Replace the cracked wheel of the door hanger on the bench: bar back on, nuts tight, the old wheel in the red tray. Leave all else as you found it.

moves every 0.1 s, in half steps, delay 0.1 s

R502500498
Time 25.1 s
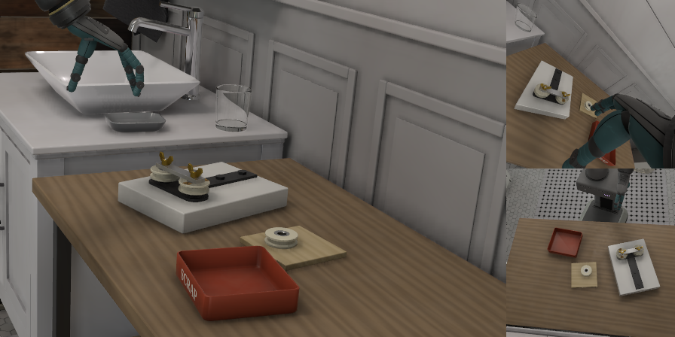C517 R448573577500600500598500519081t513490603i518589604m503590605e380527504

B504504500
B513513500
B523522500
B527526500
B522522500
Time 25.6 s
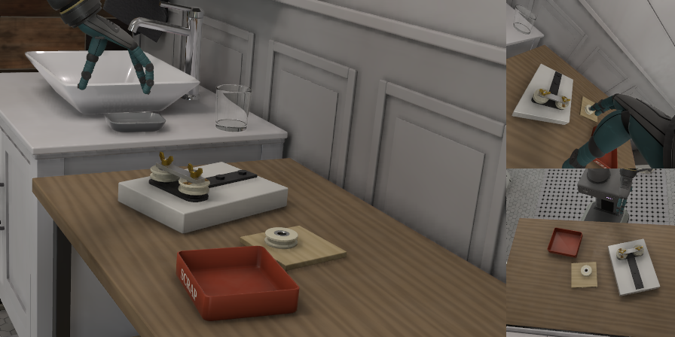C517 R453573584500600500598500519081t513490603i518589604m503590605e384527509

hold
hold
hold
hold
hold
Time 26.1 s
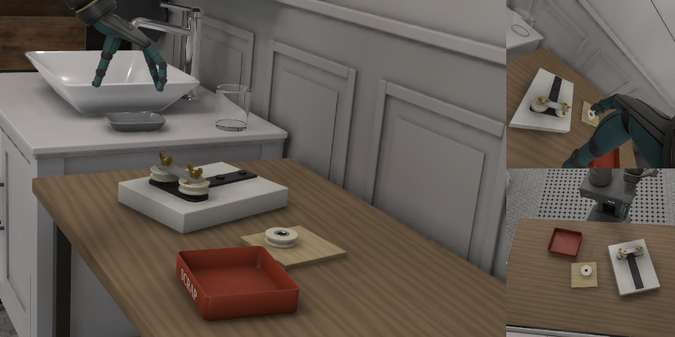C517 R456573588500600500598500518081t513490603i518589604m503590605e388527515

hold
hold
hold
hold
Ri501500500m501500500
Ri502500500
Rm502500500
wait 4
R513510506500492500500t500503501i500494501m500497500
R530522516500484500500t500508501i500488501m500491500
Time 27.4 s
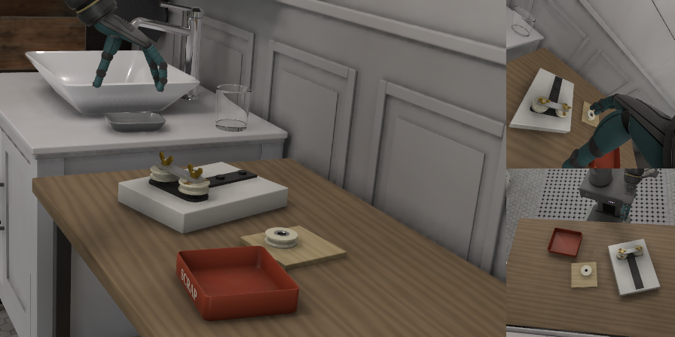C517 R456573589500600500598500519081t513490603i520589604m505590605e388527515

R550538531500478500500t500511501i500486501m500488500
R567550542500476500500t500512500i500488500m500488500
R580560550500474500500t500511500i500489500m500488500
R585566554502474500500t500511500i500490500m500488500
R587568557502474500500t500506500i500496500m500490500
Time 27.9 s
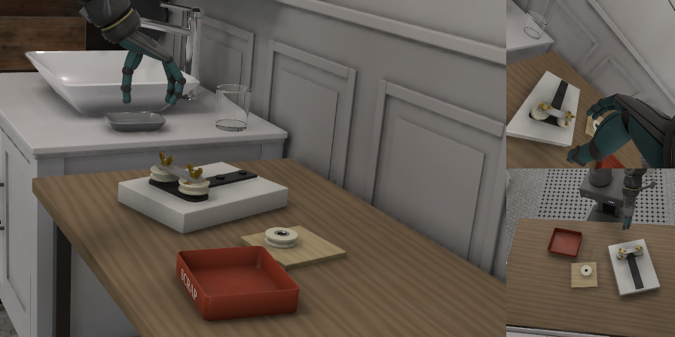C517 R466581595500600499595500532057t513504605i520571606m505575605e394529523

R587568557502476500500t500505500i500497500m500495500
R586566552502476500500t500504500m500497500
R578560549502476500500t500504500
R563548539502474498500t500509499i500495499m500495499
R544534528502476498500t500501500i500499500m500499500
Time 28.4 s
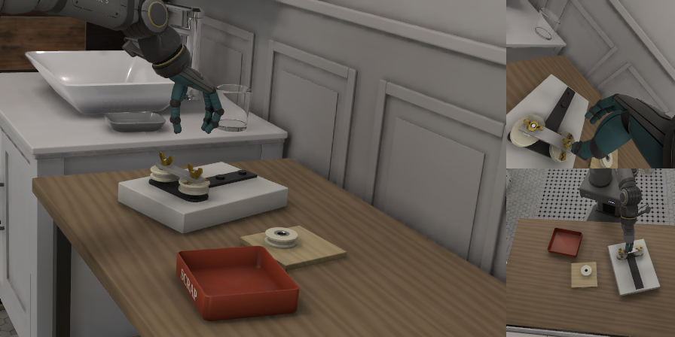C517 R484595607499600500587501549040t513512605i520565606m505565605e409536536

R526518514502482498500t499500500m500501500
R511508506t500498500
Rm500501500
R500500500500500500500
hold
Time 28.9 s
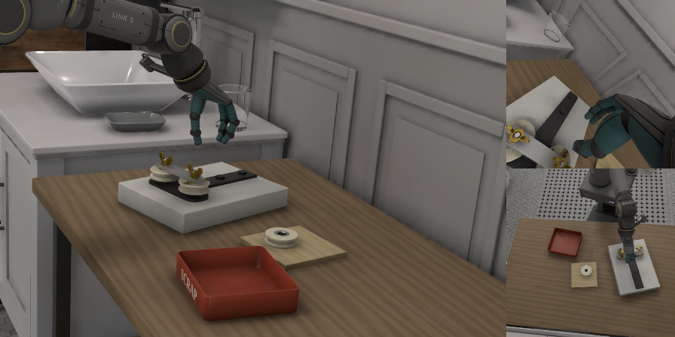C517 R490600611500600500581500559037t513514604i520564606m505565605e416541538

hold
R502514498
R504530499
R504550499
R502556500
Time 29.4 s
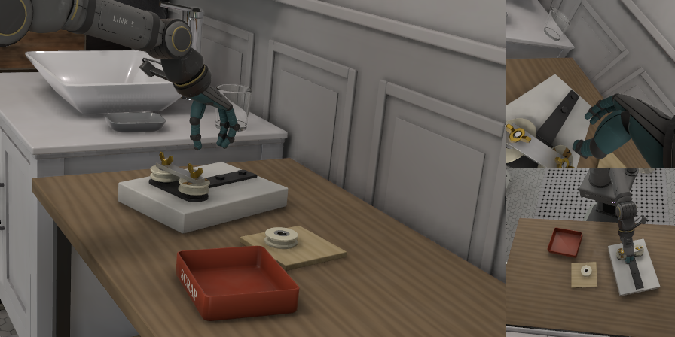C517 R490603611500600500581500559037t513514604i520564606m505565605e416541539

R502552500
R498542498
R489524492
R478510487
R473500478
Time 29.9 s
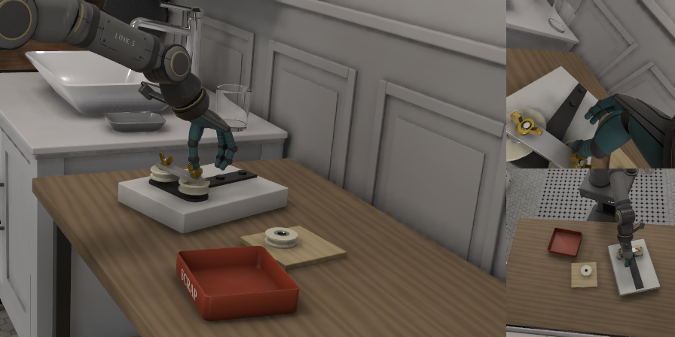C517 R490612611500600500581500559037t513514604i520564606m505565605e417543540

R476498468
R487498462t500498501
R502498458t500497501
R519498462
R532498470t499498500
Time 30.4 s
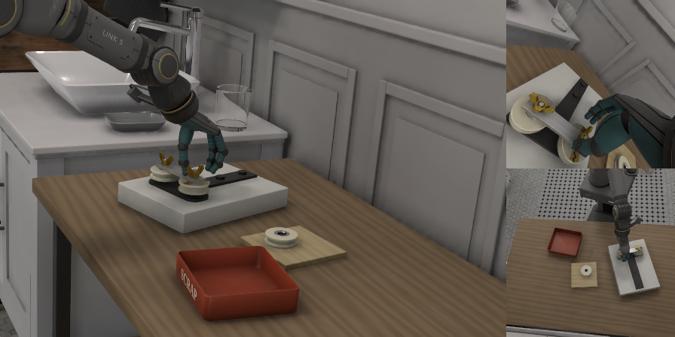C517 R486612605500600500581500559037t514515605i520564606m505565605e413538536

R543500484
R544500500t497499499
R540498518t497501499
R530498530
R515498538t499503500
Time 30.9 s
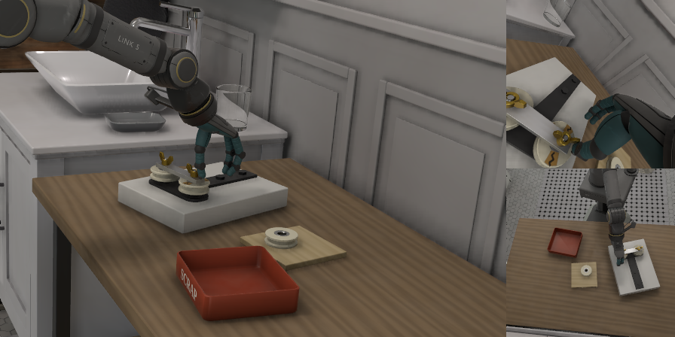C517 R494612603500600500581500559041t512511604i520564606m505565605e418541536

R498498542t500503500
R483498536t501504500
R468498530t502503500
R460500515
R456500498t503502500
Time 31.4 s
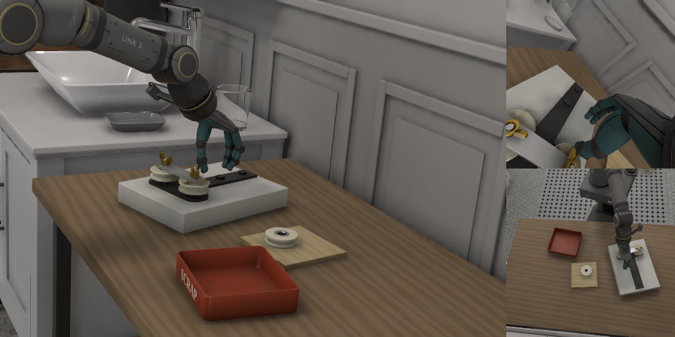C517 R492612611500600500581500559037t510515604i520564606m505565605e419544541

R462498481
R470498468t503499501
R485498460
R500500458t502497501
R511498463t500497500
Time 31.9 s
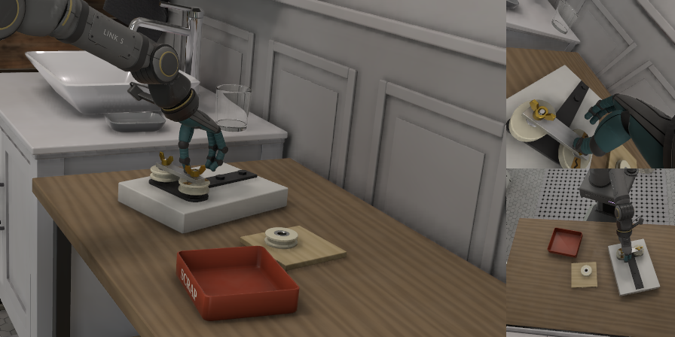C517 R486612607500600500581500559035t514517605i520564606m505565605e414539538

R518498472t499497500
Rt498497500
R509500491t497497500
Rt497498499
Rt496499499
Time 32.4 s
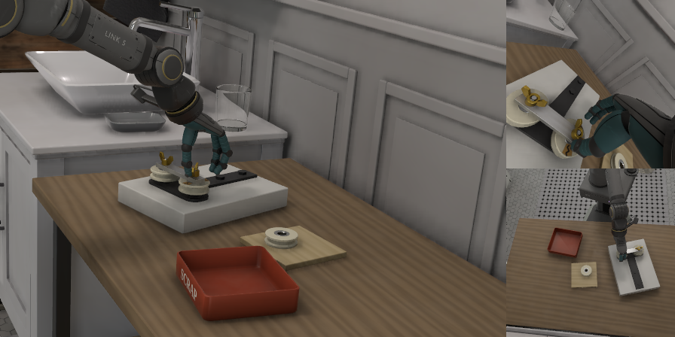C517 R488612603500600500581500559039t515513605i520564606m505565605e414538535

Rt496501499
hold
hold
R503498496t498502500
hold
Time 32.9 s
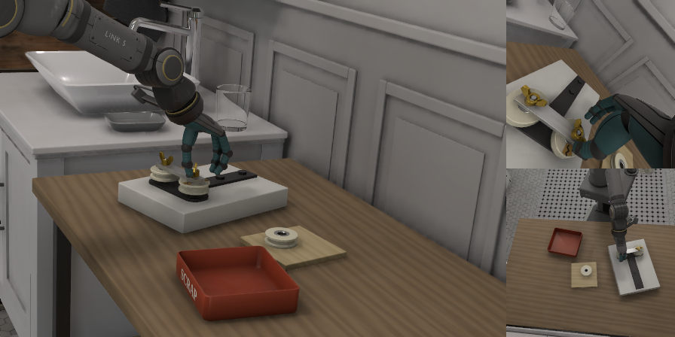C517 R488612603500600500581500559039t512512604i520564606m505565605e414538535

Rt498502500
Rt499502500
Rt499502500
Rt499502500
hold
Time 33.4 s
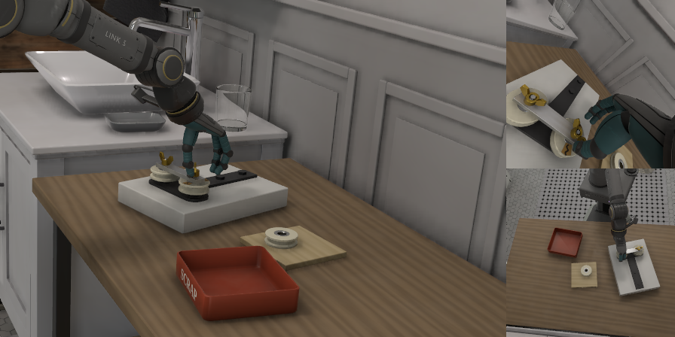C517 R488612603500600500581500559038t512513604i520564606m505565605e414538535

Rt499502500
R510498497
R525496495
R538496501500502500500t500502500
R542496514
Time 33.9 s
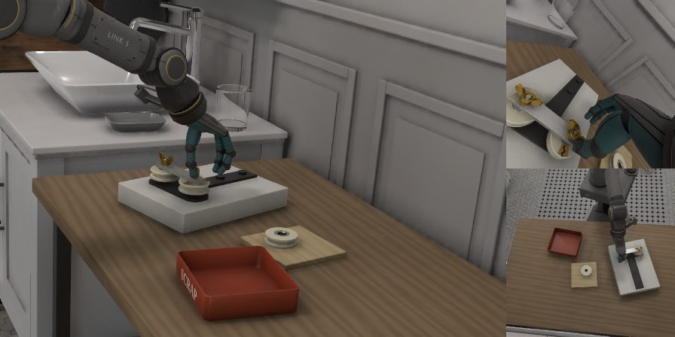C517 R490612602500600500581500558038t512514604i520564606m505565605e415539535

R534500531500502500500
R518500545
R493500548500502500500
R470498540
R455498520t502501500
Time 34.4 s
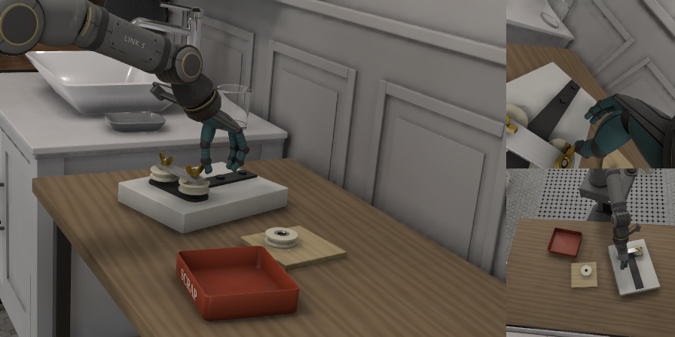C517 R494612610500600500582500557037t511515604i520564606m505565605e420544540

R448498497
R455498474500502500500t503500500
R470498453t503498500
R496498445500504500500
R520498446t500497501
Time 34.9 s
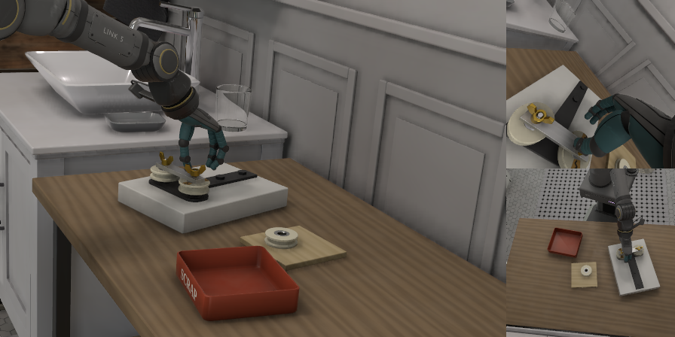C517 R486611607500600500583500556035t514517604i520564606m505565605e413539538

R540498461t499497501
R551500481t498497500
R554500506500502500500t497499500
R544500530
R524498546
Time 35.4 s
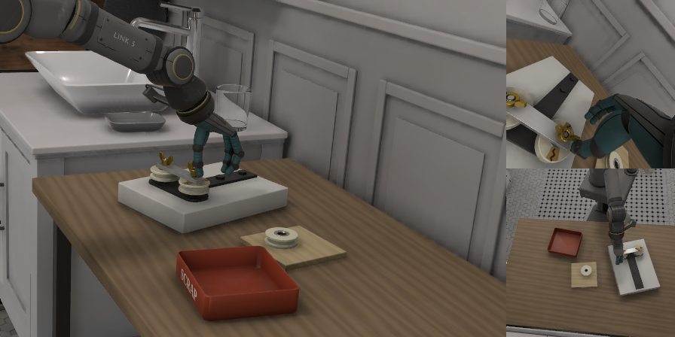C517 R494611602500600500583500555040t513511605i520564606m505565605e416540536

R501498553t499502499
R476498545502502500500t500502499
R457498530t501502499
R449498507t502502500
R450498483500502500500
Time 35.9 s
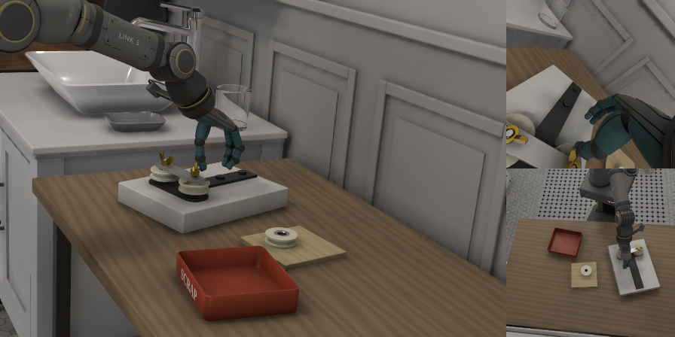C517 R492611611500600500584500554037t511514604i520564606m505565605e418544542

R463500462t503500501
R483500447
R508498445500502500500t501497500
R531498452t500497500
R546498472500502500500
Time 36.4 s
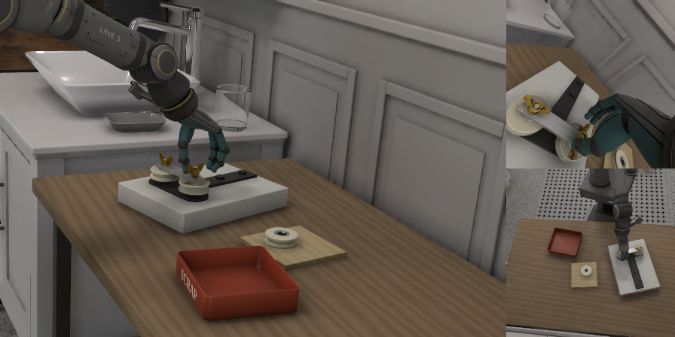C517 R487611604500600500585500553036t515515604i520564606m505565605e412538537

R555500496t498498500
R550500519500502500500t497500500
R535498539500502500500
R511498550t498502500
R487498551500502500500t500502500
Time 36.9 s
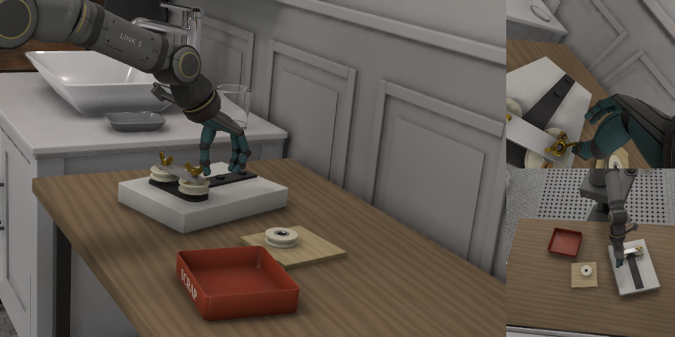C517 R496611604500600500585500552040t512512605i520564606m505565605e418542539

R466500538t501502500
R451498517t502502500
R449498493500502498500
R456498470
R476498454500502500500t501500500
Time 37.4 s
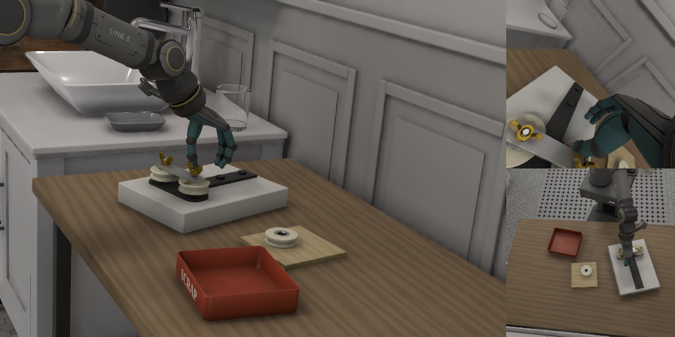C517 R488611610500600500586500551037t512514604i520564606m505565605e415542542

R497498449
R516498456500502502500
R525498469
R516500484500502500500
R496502497
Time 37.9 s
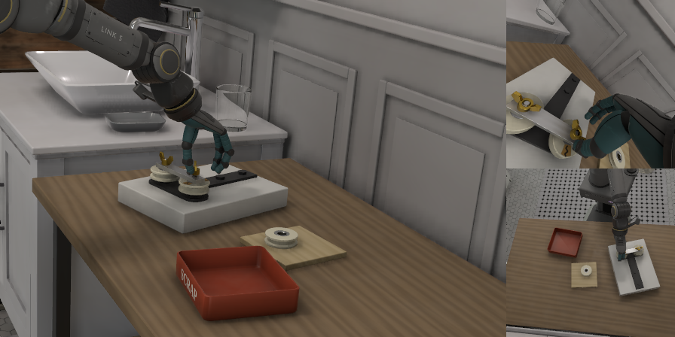C517 R489611602500600500587500550037t513514604i520564606m505565605e412538537

R481502503
R473500504
R479500503
hold
R496500499
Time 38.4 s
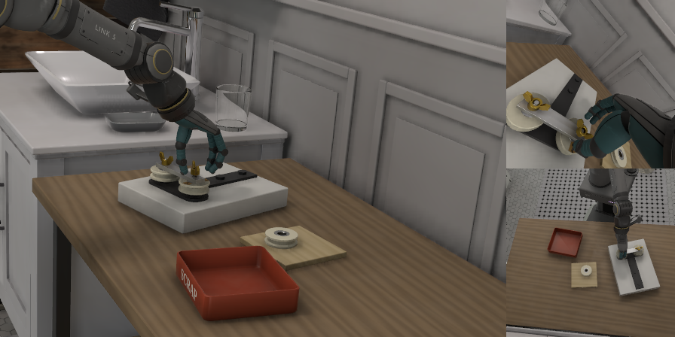C517 R485611603500600500587500550037t513514604i520564606m505565605e410537537

hold
hold
Rt500505500i500494500m500495500
hold
Rt500505500i500494500m500495500
Rt500504500i500494500m500495500
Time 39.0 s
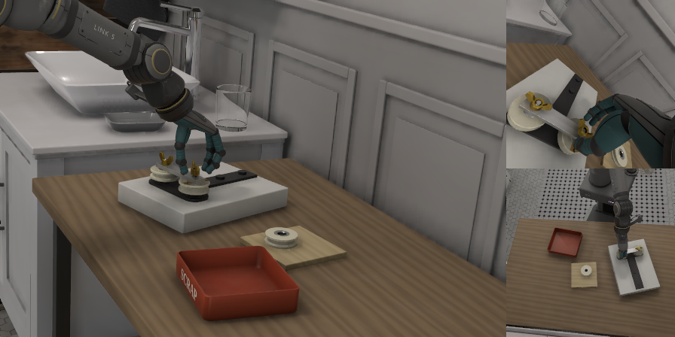C517 R485611603500600500587500550029t513518605i520559606m505561605e410537537

Rt500504500i500494500m500495500
Rt500504500i500494500m500495500
Rt500504500i500494500m500495500
Rt500504500i500494500m500495500
Rt500505500i500494500m500495500
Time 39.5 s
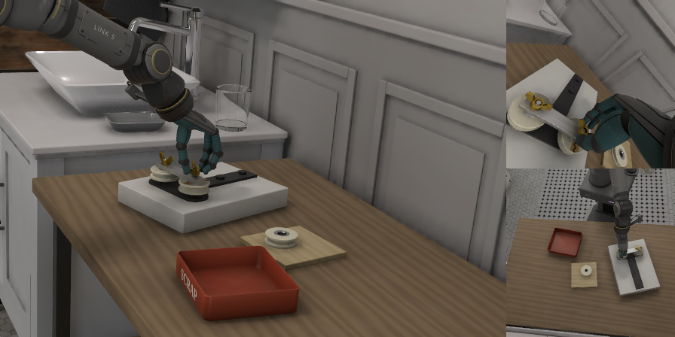C517 R485611603500600500587500550017t513523605i520551606m505554605e410537537

Rt500505500i500493500m500495500
Rt500500499i500498499m500495500
Rm500495500
Rm500495500
Rt500505499i499494499m500499499
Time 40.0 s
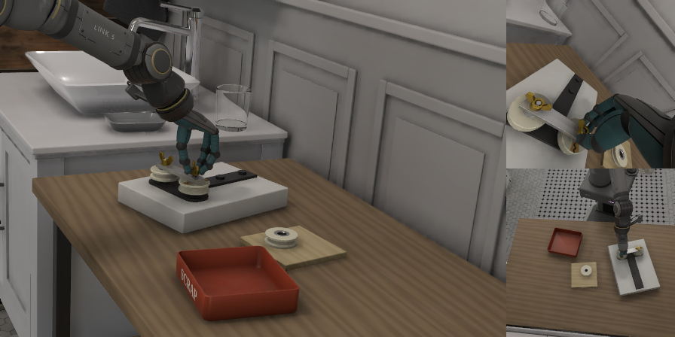C517 R485611603500600500587500550011t513524604i520548606m505547606e410537537

Rt500510498i499492498m500499498
Rt500511498i499491498m500498498
R500490498t501510498
R502474498m499496498
R518470501
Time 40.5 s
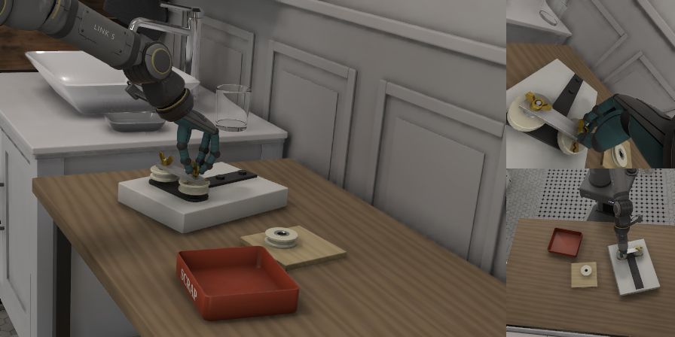C517 R485611603500600500587500550008t512526604i522546606m506547605e410537537

R547480509
R572508516
R588540520
R578560517t503510497i497493497
R557568510t503512497i497492497
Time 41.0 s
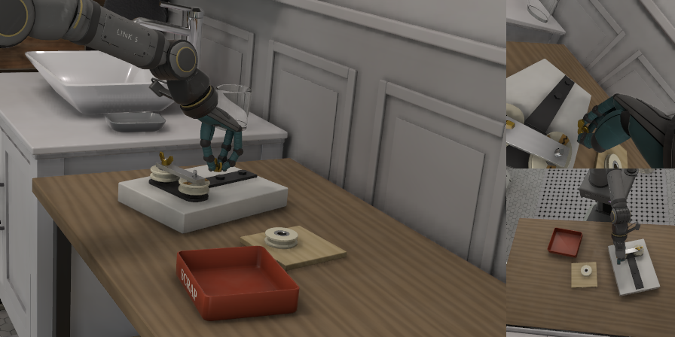C517 R496611605500600500587500550007t512526604i522545606m505546605e417542540

R534558505t503513496m500496498
R514544502t503511497m500497499
R504528499t503509498i497492497
R500514498
R500504498
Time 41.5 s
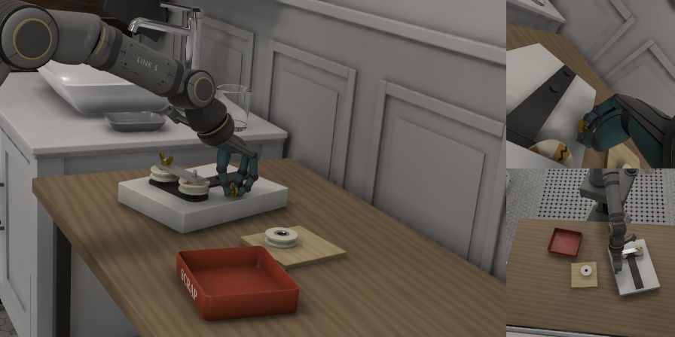C517 R502622607500600500587500550007t513526605i521546606m505546605e424550544

Rt502510497m500498499
hold
hold
Rt501505499i499496499m500499500
Rt500500501i500499500m500499500
